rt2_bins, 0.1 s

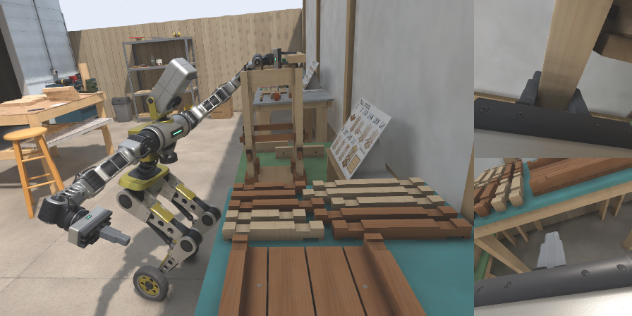R 386 -739 406, 92 12 -37, 13 -99 2, 0. L 582 567 755, 97 26 0, 0 0 -100, 38. Base. Camera 930 -1254 855, -36 87 -35, 93 35 -8

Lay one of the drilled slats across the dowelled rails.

0 128 128 128 128 128 128 255 128 128 125 128 128 128 191 128 128 128
